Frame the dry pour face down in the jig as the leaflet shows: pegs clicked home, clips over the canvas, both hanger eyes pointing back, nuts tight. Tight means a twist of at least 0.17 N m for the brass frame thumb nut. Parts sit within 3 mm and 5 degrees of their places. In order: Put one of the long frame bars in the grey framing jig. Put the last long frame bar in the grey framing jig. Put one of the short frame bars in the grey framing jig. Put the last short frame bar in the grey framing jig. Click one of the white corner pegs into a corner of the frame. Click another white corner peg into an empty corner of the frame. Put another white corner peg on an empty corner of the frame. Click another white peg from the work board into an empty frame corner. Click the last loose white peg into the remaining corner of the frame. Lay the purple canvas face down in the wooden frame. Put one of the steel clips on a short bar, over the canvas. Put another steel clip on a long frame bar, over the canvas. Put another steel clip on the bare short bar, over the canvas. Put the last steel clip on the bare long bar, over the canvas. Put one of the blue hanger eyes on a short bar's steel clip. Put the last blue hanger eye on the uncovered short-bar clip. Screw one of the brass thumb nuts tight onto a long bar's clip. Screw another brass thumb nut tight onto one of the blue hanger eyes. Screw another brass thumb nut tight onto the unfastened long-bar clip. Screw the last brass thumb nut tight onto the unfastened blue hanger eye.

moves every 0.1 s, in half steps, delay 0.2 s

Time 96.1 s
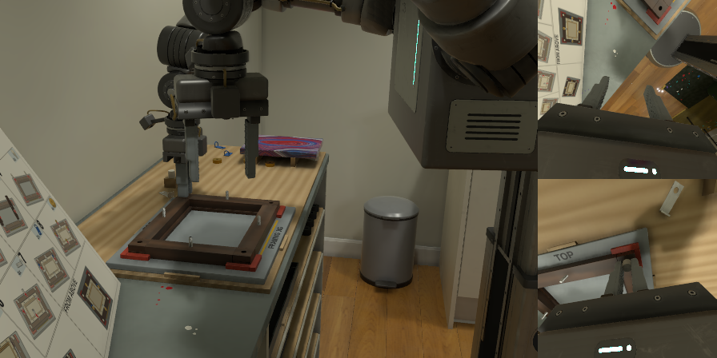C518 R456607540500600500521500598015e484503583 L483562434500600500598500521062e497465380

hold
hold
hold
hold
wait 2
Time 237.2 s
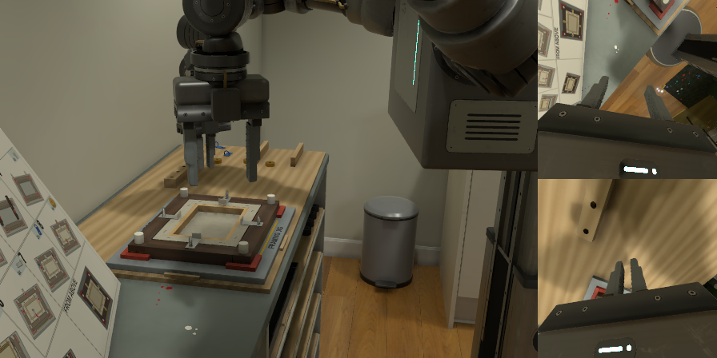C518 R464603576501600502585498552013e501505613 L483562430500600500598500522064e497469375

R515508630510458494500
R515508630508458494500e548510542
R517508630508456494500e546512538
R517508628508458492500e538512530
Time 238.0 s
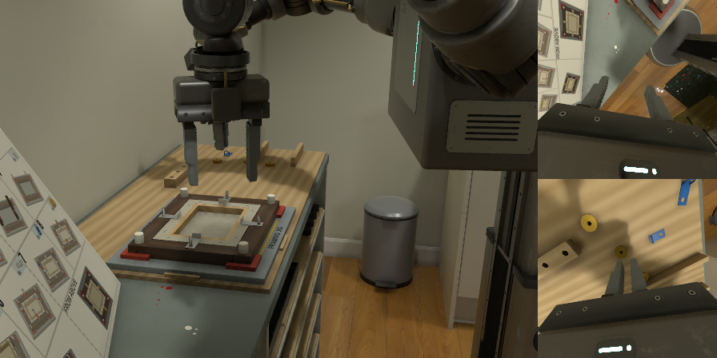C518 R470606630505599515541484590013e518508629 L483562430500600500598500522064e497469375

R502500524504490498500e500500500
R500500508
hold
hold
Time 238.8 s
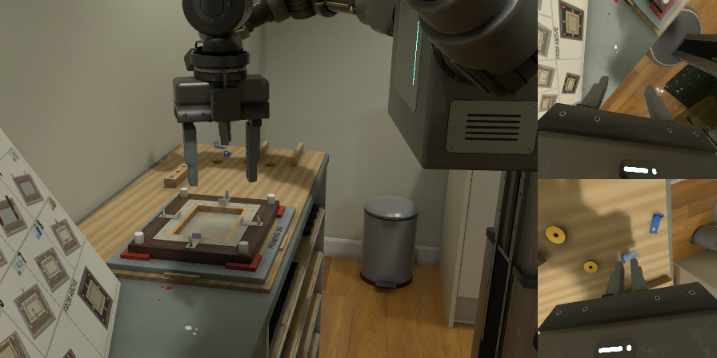C518 R471607643506598520526479594013e520509631 L483562430500600500598500522064e497469375

R502536500e498524502
R500522500
R500508500
hold
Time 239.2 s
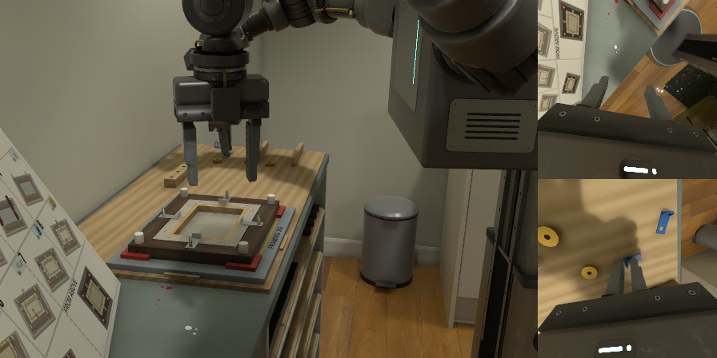C518 R472615642506598520527479594013e519515631 L483562430500600500598500522064e497470375

R500498500500502502487
hold
R500500500500500500500
hold
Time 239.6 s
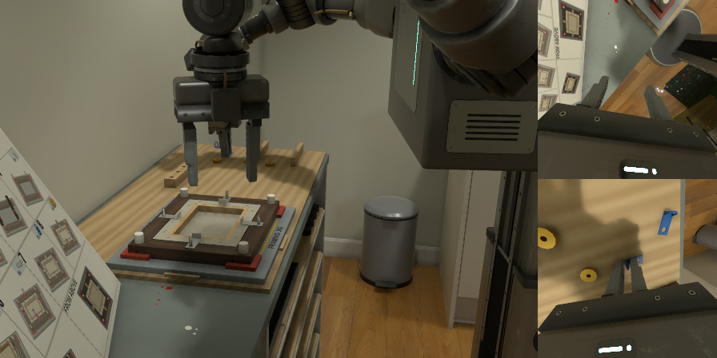C518 R472615642506598520528479594013e519515631 L483562430500600500598500522064e497469375

hold
hold
R500494488498504500500
R500486470498512502500
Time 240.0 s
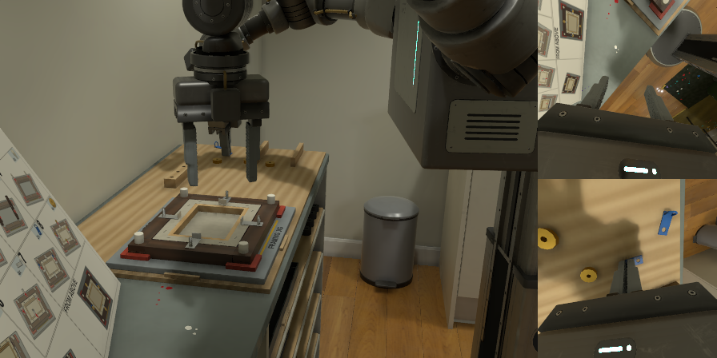C518 R472615642506598520528479594003e519515631 L483562430500600500598500522064e497469375

R500478442498522502500
R501474416498534502500
R501476392496544502500
R499480376496550502500e468488478
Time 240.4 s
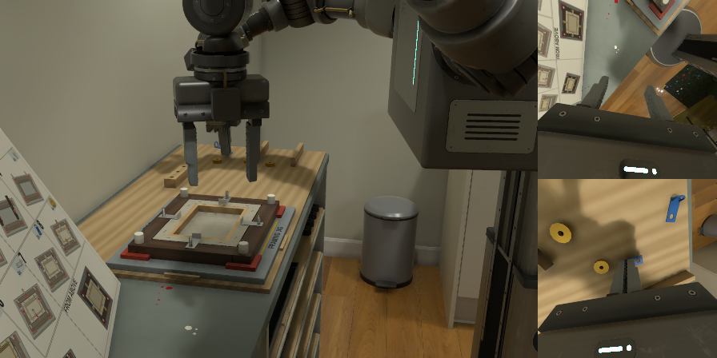C518 R472612634507598518538481590003e519514631 L483562431500600500598500522064e497469375

R499484368496552502500e454482464
R499484366496552500500e450478460
R501484366496552500500e448476454
R501482366496554500500e448482450
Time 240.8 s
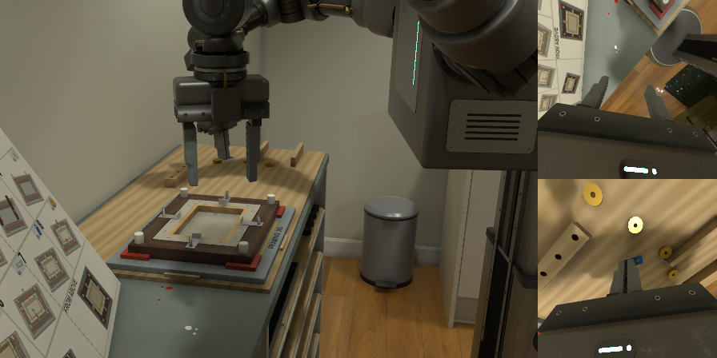C518 R472608609510599513567484572003e513512626 L483562430500600500598500522064e497469375

R501484366496554498500e444478440
R499484368496554496500e446480438
R499482368498554496500
R499484366498554496500
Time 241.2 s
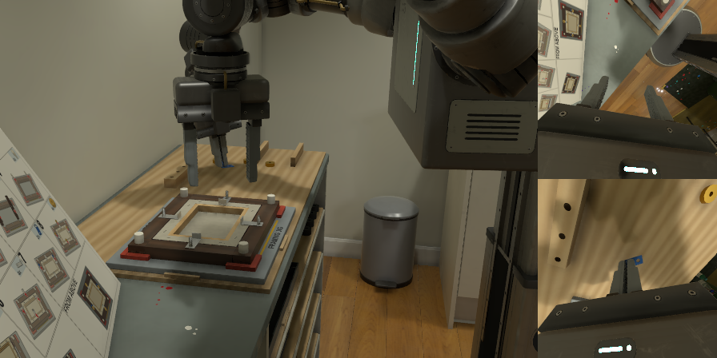C518 R472605582513599507589485543003e502507616 L483562430500600500598500522064e497469375

R501484364500554496500e451492428
R501484370500552496500e455482424
R499484382500548496500
R499488400500540494500
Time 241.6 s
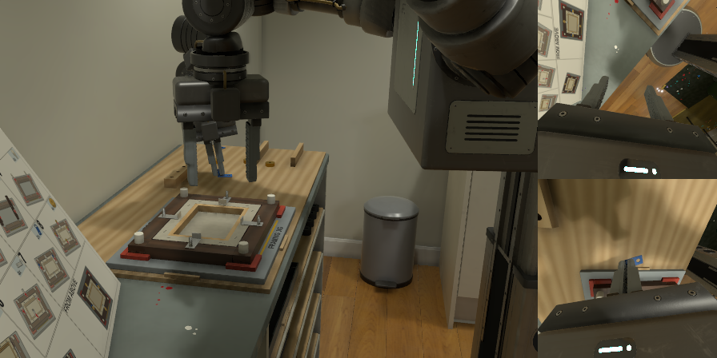C518 R472601551518598500598482502003e490505597 L483562430500600500598500522064e497469375

R501490428500528496500
R500494458500518498500
R500498482
hold
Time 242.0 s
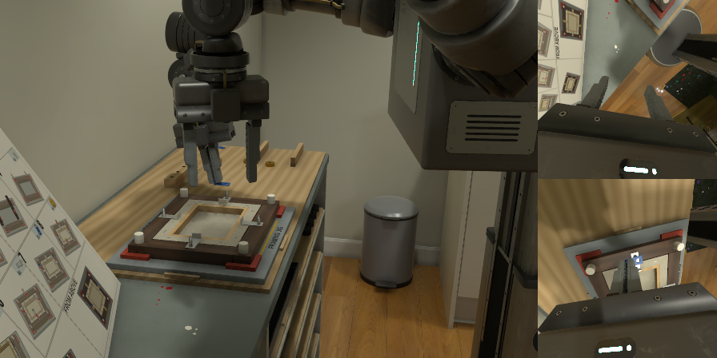C518 R472599536520598497596480482003e486506588 L483562430500600500598500522064e497469375

hold
hold
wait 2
R502500500
hold
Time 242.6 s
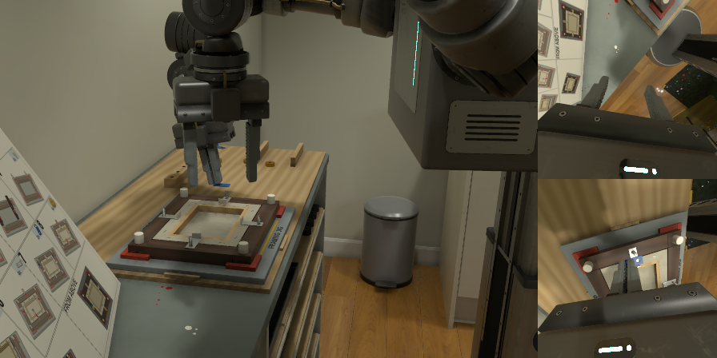C518 R472599535520598496596480480003e485506587 L483562430500600500598500522064e497469375

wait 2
R500504504498502500500
R502508508
R502514508498500500500
R502518506
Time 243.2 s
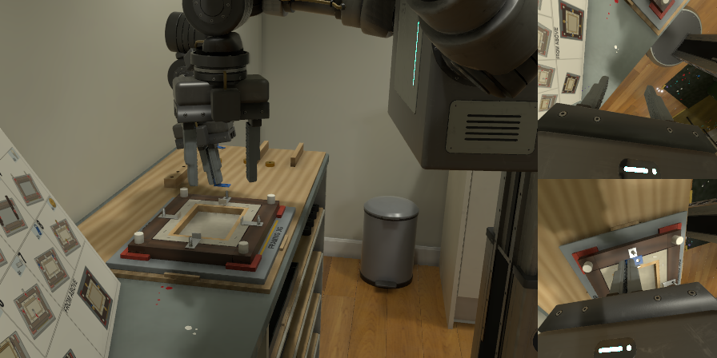C518 R472599535520598496596479480003e485506588 L483562430500600500598500522064e497469375

R500518504
R500514500
R500508500
hold
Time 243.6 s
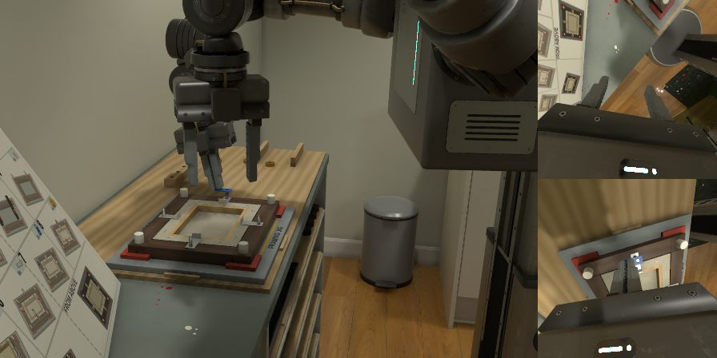C518 R473602537520598495596479480003e485509589 L483562430500600500598500522064e497469375

hold
hold
R500504500
R500508498
R502510498
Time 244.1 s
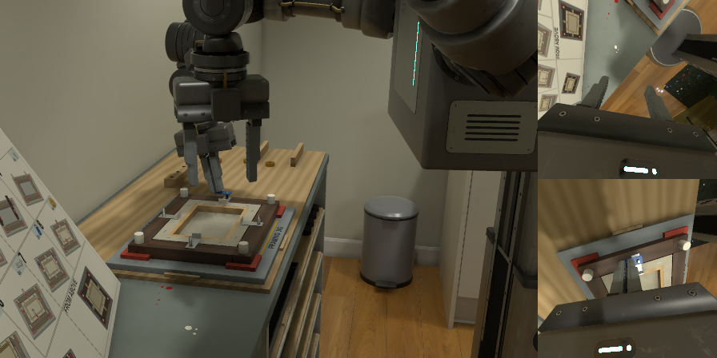C518 R473603537520598495596479480003e485510589 L483562430500600500598500522064e497469375

R502512500500500500510
hold
hold
R500500500
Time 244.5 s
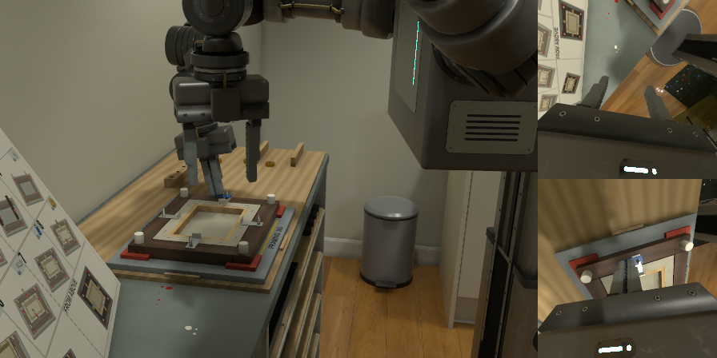C518 R473605536520598495596479480003e485511589 L483562430500600500598500522064e497469375

hold
hold
R500486510500504500500
R500472522502510502514
R498466550504522502500e522472538
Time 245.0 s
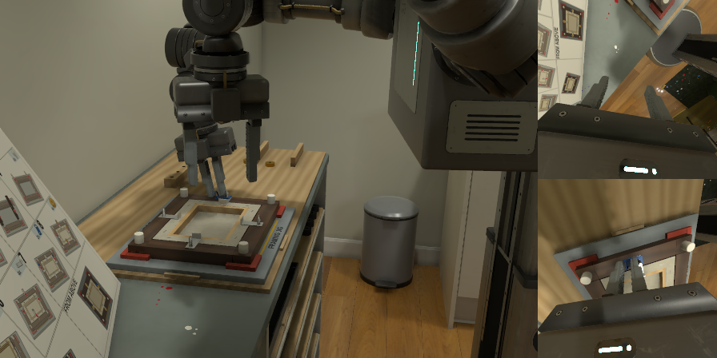C518 R473605537520598495595479479013e485511589 L483562430500600500598500522064e497470375

R495472580508534502500e534472560
R493486608510548502500
R493502626512556502500
R493508638512560502500
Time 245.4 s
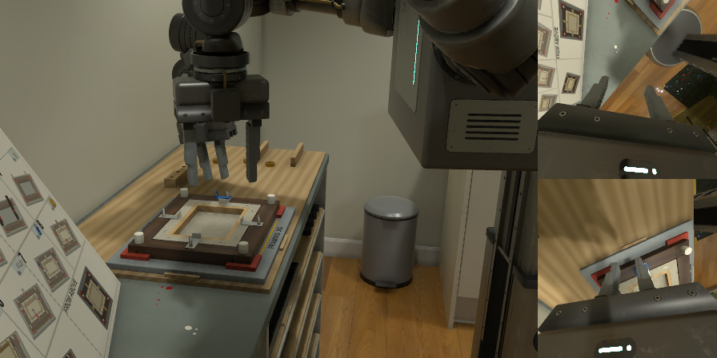C518 R472600549518598495591482462027e489507597 L483562430500600500598500522064e497469375

R493512638510560502500
R493510638510562504500e563504572
R493510636512562504500e560502562
R493510636510560504500e554506550
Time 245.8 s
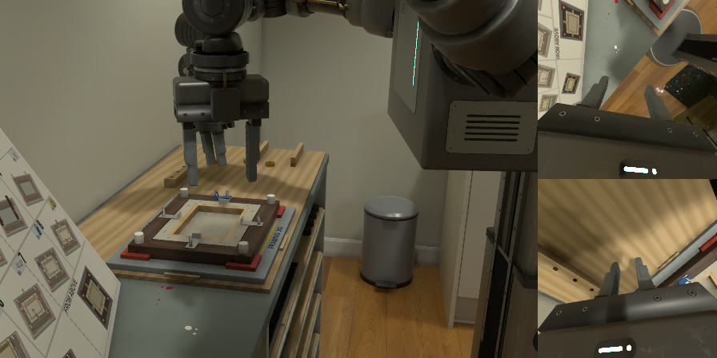C518 R470602580513599495562488422027e504508617 L483562430500600500598500522064e497470375

R493510638510560504500e552510546
R493510638508560504500e548512540
R491510638508562504500e538512530
R491510636508562506500e532514524
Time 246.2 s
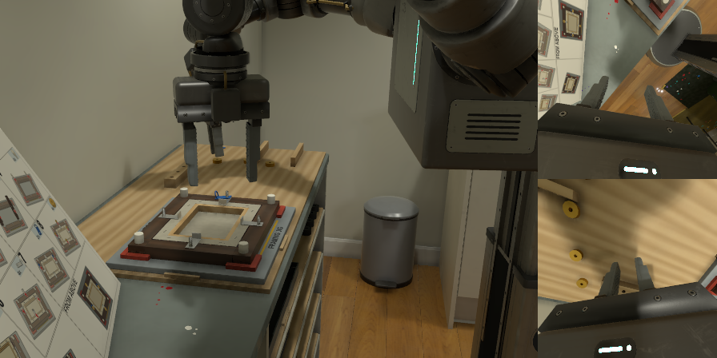C518 R468603604510599497529494404027e512509625 L483562430500600500598500522064e497469375

R491510636508562506500e520512514
R491510636506560506500
R491510636506560506500
R491510630506558506500
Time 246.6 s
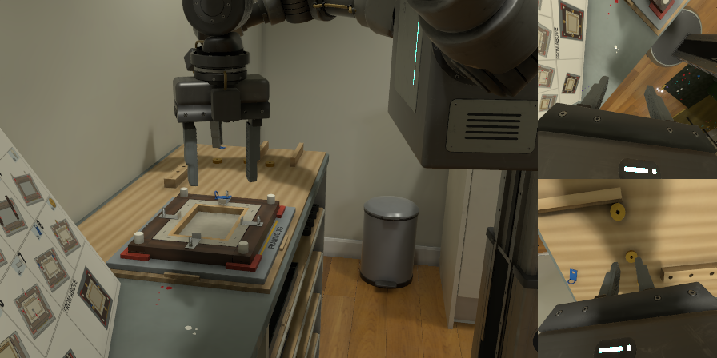C518 R466606633505600498485498401027e519512630 L483562430500600500598500522064e497469375

R491510620504556504500
R493508594504544504500e452534464
R492504560504528504500e458530466
R494500528e478518478
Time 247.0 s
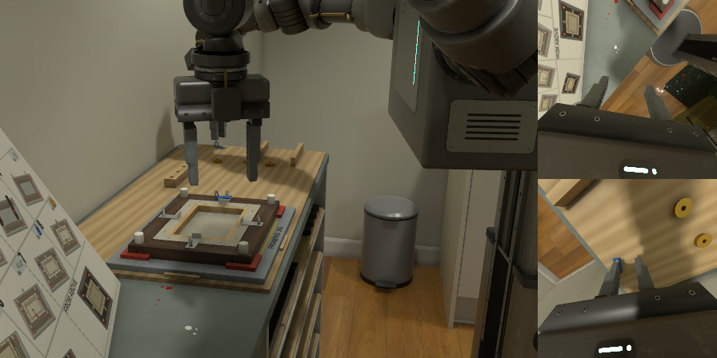C518 R465608659501600499447500415027e514518627 L483562431500600500598500522064e497469375

Re488510490
hold
R498500500500500500500
hold
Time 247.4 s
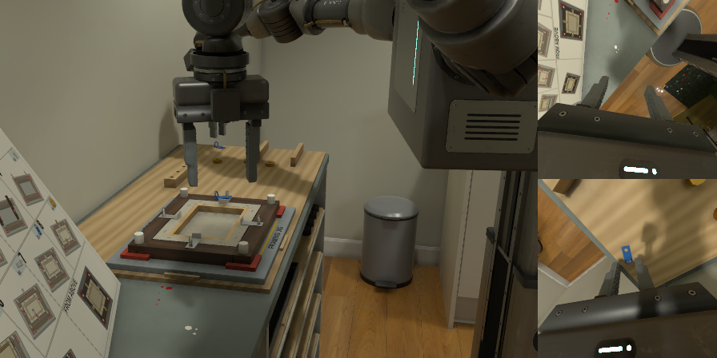C518 R464608664500600500440500420027e509522622 L483562430500600500598500522064e497469375

hold
hold
hold
hold
R500498500
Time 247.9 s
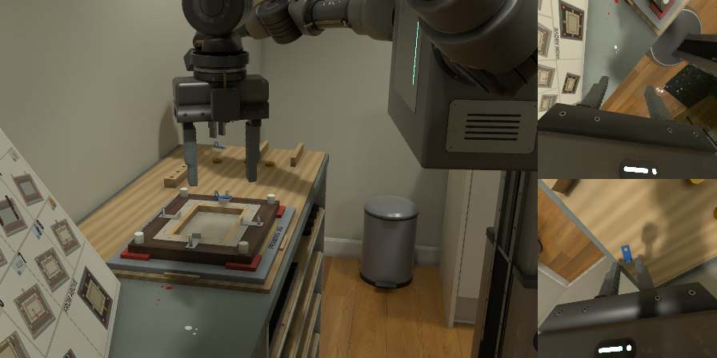C518 R464608664500600500440500420027e508523622 L483562430500600500598500522064e497469375

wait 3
R502516498
R502532498
R500540498
R498536500
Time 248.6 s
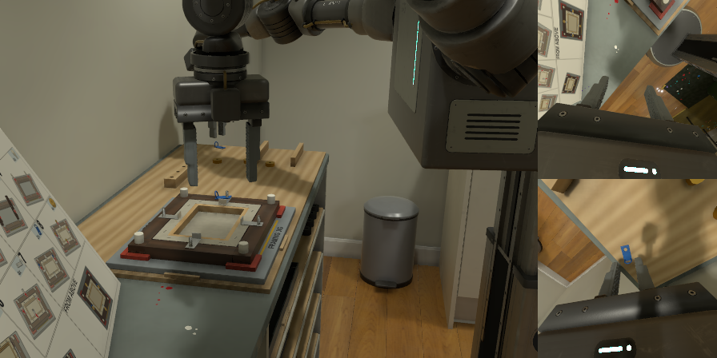C518 R464610664500600500440500420027e508525621 L483562430500600500598500522064e497469375

R500522500
Re506498504
hold
R502500500500500500473
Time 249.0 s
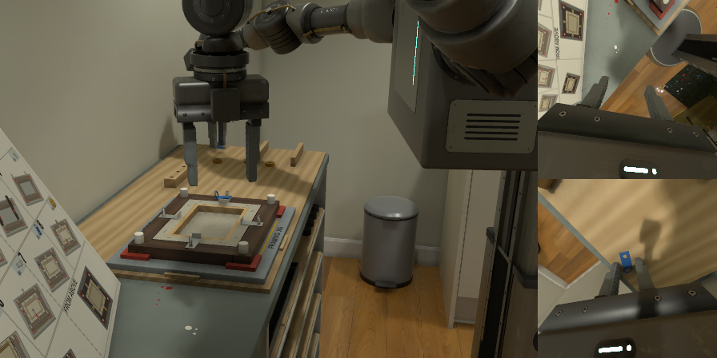C518 R464616664500600500440500420027e507529620 L483562430500600500598500522064e497469375

hold
hold
hold
hold
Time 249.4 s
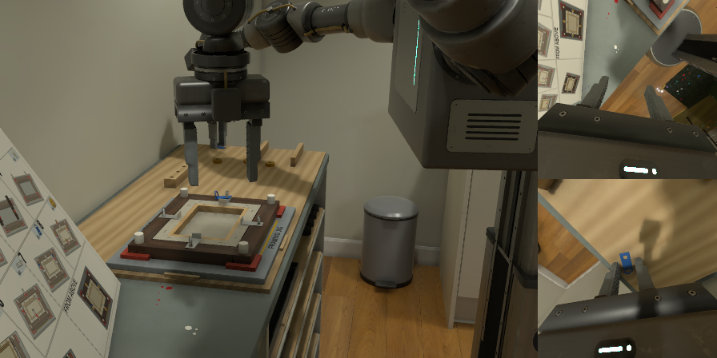C518 R464616664500600500440500420026e507528620 L483562430500600500598500522064e497469375

hold
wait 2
R502490486500498500500
R504480466500494500500
R508472436500484500500
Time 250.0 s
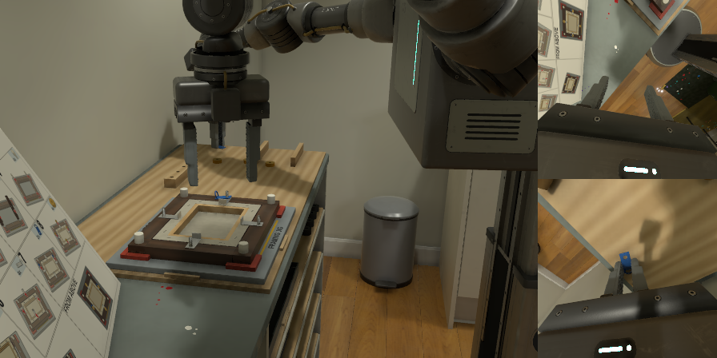C518 R464616664500600500440500420015e507528620 L483562430500600500598500522064e497469375

R513470408500478500500
R515476382500472502500
R517486366498468500500
R519494360498466498500
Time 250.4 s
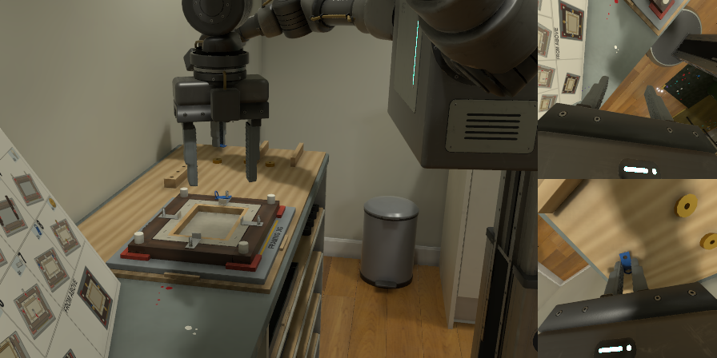C518 R466612652500600501448501415015e518519630 L483562431500600500598500522064e497469375

R517500362498468498500
R517506384498474498500
R515512406498478500500
R510518442498486500500
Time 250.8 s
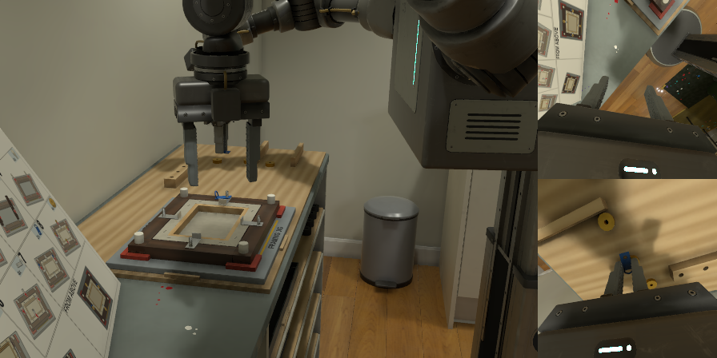C518 R469609625500600501468501405015e525517634 L483562430500600500598500522064e497469375

R504518472
R500512492498498498500e490500496
R500506498e496498496
Re498494498
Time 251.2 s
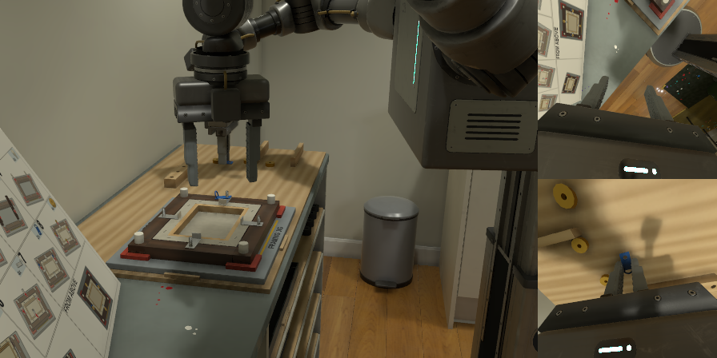C518 R471612612500600500479500402015e522519633 L483562430500600500598500522064e497470375

hold
hold
hold
hold
